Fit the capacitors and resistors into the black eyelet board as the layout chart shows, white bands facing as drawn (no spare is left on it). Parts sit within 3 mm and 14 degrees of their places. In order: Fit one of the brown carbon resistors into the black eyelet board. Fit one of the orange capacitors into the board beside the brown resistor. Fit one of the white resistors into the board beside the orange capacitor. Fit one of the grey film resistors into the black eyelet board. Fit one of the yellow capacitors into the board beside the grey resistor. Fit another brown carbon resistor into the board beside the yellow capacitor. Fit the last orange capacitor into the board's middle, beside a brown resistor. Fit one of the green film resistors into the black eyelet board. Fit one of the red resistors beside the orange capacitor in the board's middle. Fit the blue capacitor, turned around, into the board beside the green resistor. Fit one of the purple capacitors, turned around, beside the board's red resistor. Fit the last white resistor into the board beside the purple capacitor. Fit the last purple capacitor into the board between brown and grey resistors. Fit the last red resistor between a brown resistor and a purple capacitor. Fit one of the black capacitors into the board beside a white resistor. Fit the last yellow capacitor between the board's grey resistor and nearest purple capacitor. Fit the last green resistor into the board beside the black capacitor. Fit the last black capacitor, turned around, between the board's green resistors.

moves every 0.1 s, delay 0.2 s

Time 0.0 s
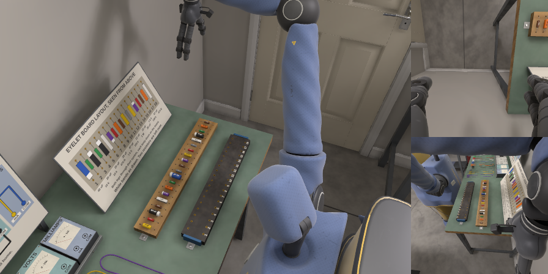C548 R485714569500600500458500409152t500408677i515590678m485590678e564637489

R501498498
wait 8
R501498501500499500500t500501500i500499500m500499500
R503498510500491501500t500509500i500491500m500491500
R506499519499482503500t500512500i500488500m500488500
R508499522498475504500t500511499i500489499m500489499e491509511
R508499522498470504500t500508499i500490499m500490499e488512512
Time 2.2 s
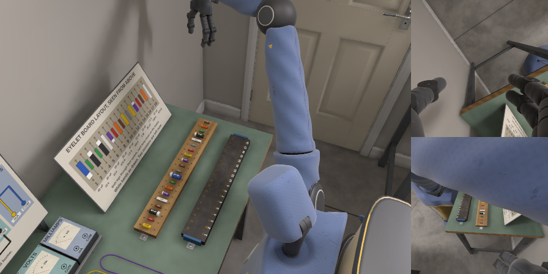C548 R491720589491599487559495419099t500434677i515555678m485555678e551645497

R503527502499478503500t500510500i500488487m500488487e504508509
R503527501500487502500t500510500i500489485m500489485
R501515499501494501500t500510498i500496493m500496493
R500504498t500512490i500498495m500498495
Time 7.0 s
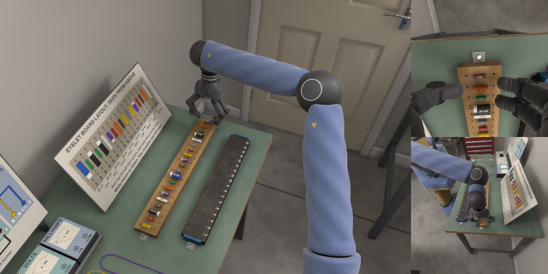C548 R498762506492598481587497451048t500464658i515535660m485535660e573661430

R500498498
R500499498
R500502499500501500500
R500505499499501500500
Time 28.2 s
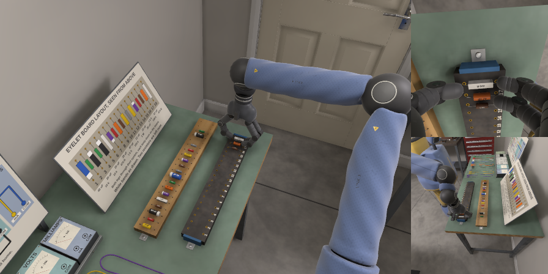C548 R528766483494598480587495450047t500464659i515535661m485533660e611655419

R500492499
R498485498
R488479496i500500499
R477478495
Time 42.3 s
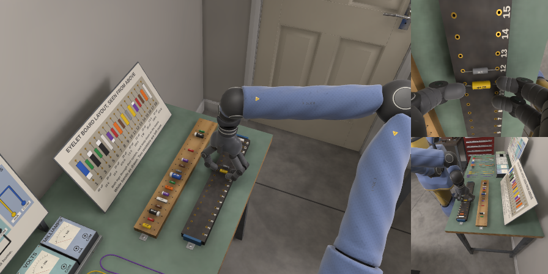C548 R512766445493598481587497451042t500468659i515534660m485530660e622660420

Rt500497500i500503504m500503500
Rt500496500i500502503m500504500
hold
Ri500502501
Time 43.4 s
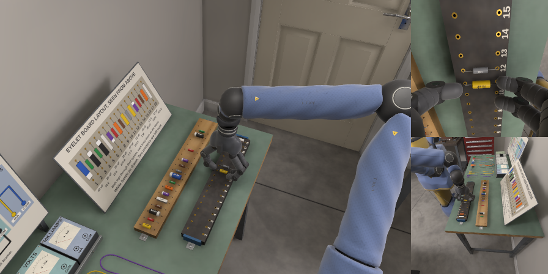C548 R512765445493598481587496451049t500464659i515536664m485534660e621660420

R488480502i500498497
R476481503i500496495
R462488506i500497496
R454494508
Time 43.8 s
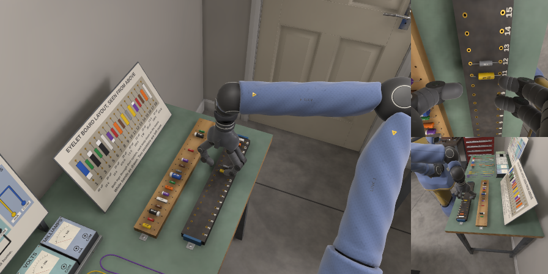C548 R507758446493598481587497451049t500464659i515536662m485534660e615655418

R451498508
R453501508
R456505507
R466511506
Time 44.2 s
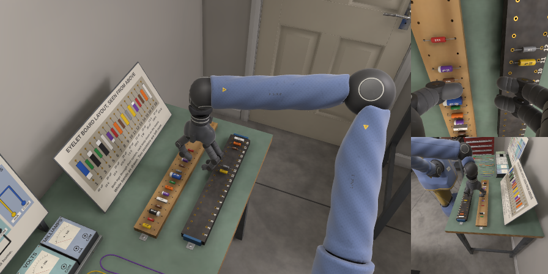C548 R486758450494598481587496451048t500464659i515535660m485534660e594651421

R480517503
R492516501
R499510499
R500505499501501502500
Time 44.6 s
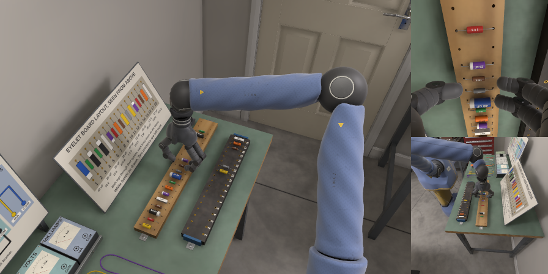C548 R475764452494598481587496451048t500464659i515535660m485534660e584654424

R500503498
R501502499500500501500
R501501499
R500500499
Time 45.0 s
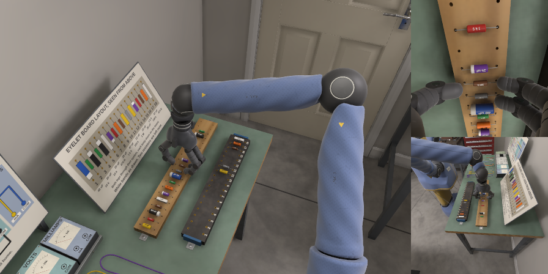C548 R475767452492598481587497450048t500464659i515535660m485534660e585656426

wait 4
Rt500502500i500498500m500498500
Rt500503500i500497500
hold
Rt500502499m500498500
Rt500504499i500496500m500496500
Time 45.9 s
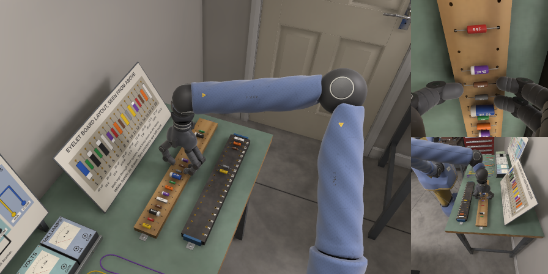C548 R475767452492598481587497450045t500466659i515533660m485533660e585656426

Rt500503499
hold
R501498499i500495499
R501496499
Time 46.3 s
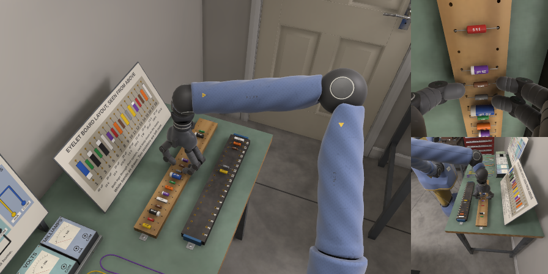C548 R475767452492598481587497450042t500467659i515533660m485529659e585656426

R500492499
R500488499i500496499m500501500
R502485498t500502499
R504483497
R511480495t500501499
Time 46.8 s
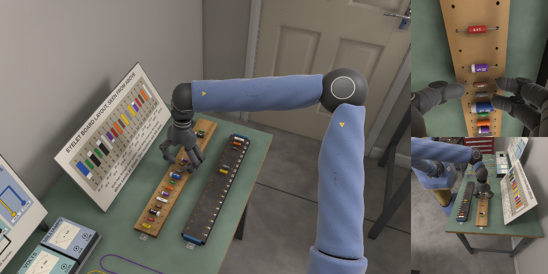C548 R475764452492598481587498450042t500467659i515533661m485529659e586654424

R524479491
R535483486t500502499e534500494
R542490483e540505496
R545496482e542507496
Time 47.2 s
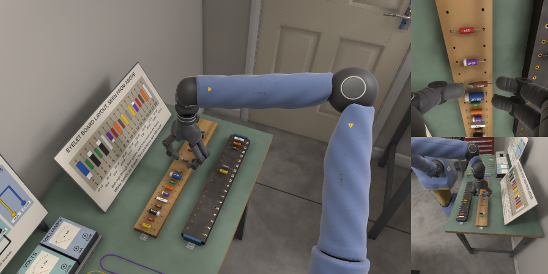C548 R483756450491598481587498450042t500466659i515533660m485529660e597652421

R545500482e542509495
R541504483e537511496
R534509486e530512499
R523512490e519511502
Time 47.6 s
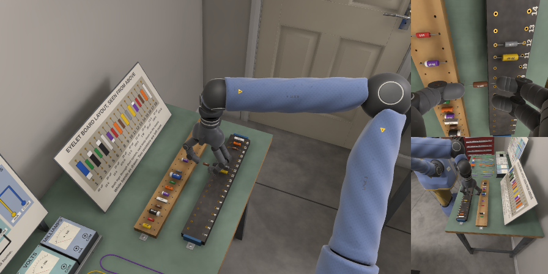C548 R502755442491598482587499450042t500466659i515533660m485530660e617656418

R511513494e507509505
R504510497e500506505
hold
hold
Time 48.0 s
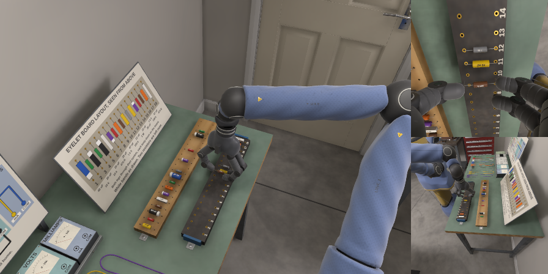C548 R510761439491598481587498450042t500466659i515533660m485530660e623660419

hold
hold
R501501499500500499500
R501503499500500498500
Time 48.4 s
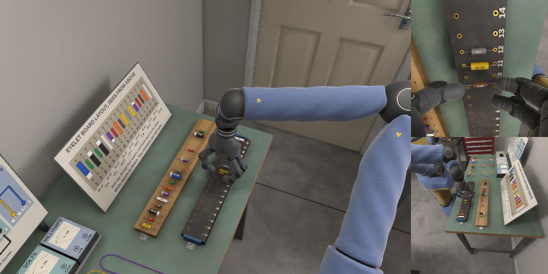C548 R510761439492598481587498450042t500466659i515533660m485530660e623660419

R501503499
R501502498
R501502498
R500503499
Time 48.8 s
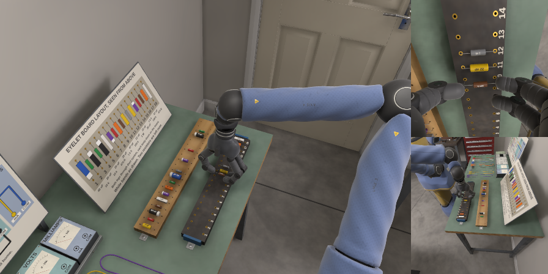C548 R510763439494598481587496450042t500466659i515533660m485530660e621660420

R500504499
R500503499
R501502498
R501501498
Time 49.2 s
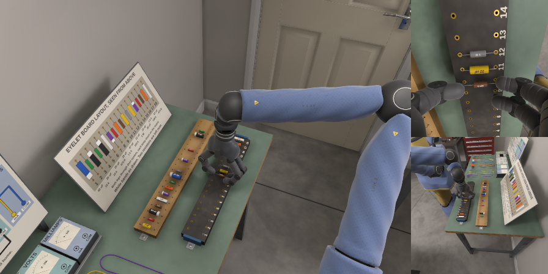C548 R510765439494598481587496450042t500466659i515533660m485530660e621661420

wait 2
Rt500501500i500497499
Ri500499500
Rt500499500i500501500m500501500
Rt500498500i500503500m500503500
Rt500497500i500503502
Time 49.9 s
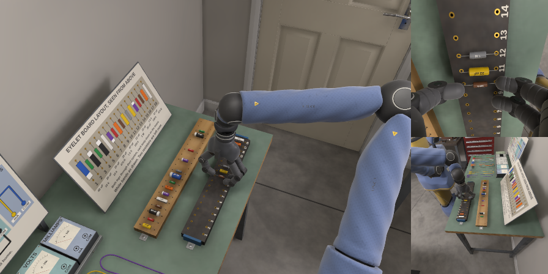C548 R510766439494598481587496450042t500466659i515533661m485530660e621661421

Ri500501500m500504500
Rt500499500
Ri500500499
Ri500500499
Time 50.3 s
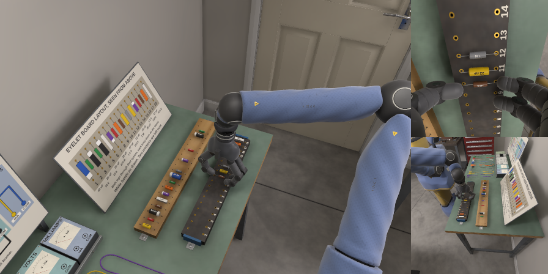C548 R510766439494598481587496450048t500464659i515535661m485533660e621661421

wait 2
R500493499
R498487498
R493482497
R485480495
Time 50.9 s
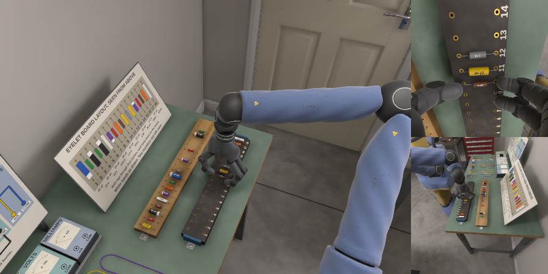C548 R510764439494598481587496450048t500464659i515534660m485534660e621660420

R472484492
R460490489
R454496488500500501500
R454498487
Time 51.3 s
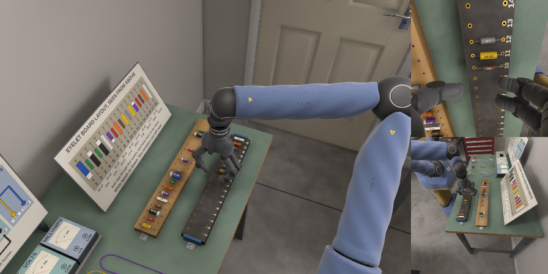C548 R501757437494598481587496450048t500464659i515535660m485534660e610654419

R454498487500500502500
R454498487
R456503488
R461508489500500502500
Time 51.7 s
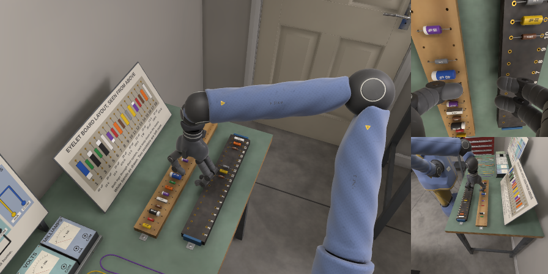C548 R480757432494598481587496451048t500464659i515535660m485534660e592651420

R474514492
R488516496
R496513498
R500507499
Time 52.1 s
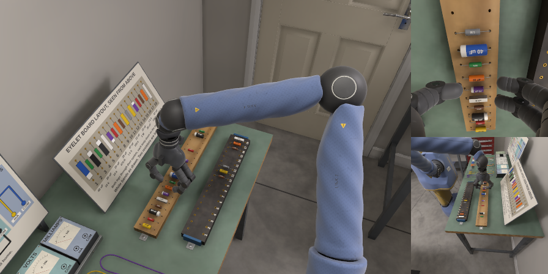C548 R465762428494598481587496451048t500464659i515535660m485534660e581652423

R501504499
R500503499
R500502499
hold
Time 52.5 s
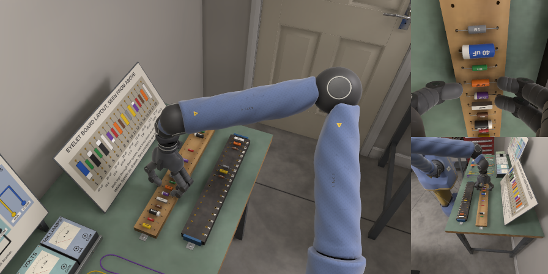C548 R465766428492598481587497451048t500464659i515535660m485534660e581654424

R501499498
hold
hold
hold
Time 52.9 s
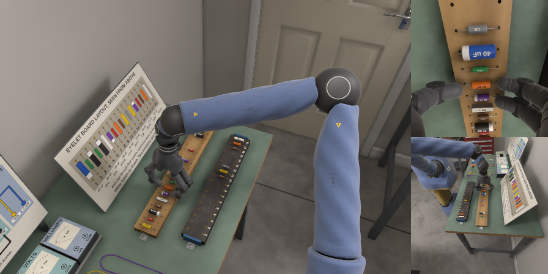C548 R465767428492598481587497451048t500464659i515535660m485534660e581654425

hold
Rt500502500i500498500m500498500
Rt500503500i500497500m500497500
Rt500501500i500499500m500499500
Rt500502499i500498500m500498500
Ri500499500m500500501
Rt500504499i500498500m500499500
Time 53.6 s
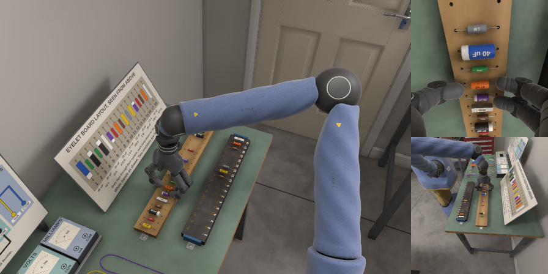C548 R465767428492598481587497451044t500466659i515533660m485532660e581654425

Rt500505499i500497499m500498499
Rm500498499
hold
R500497500t500503499i500495498
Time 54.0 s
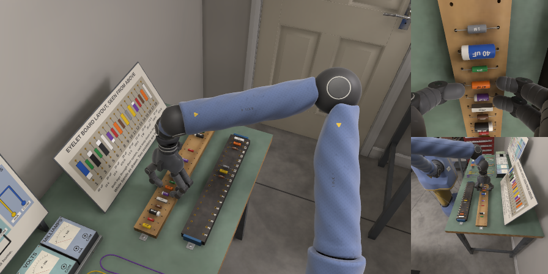C548 R465767428492598481587497451042t500467658i515534661m485531659e581654425

R500495500
R501492499
R501489498
R502484499
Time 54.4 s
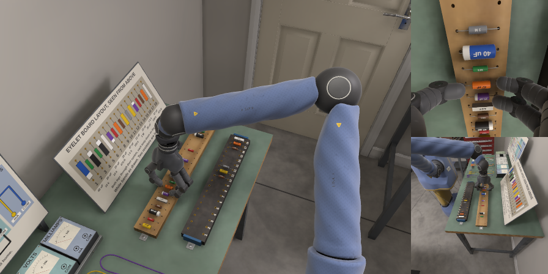C548 R465765428492598481587497451042t500468658i515534661m485530659e581654424

R505480500
R516478501
R531479503
R544485505
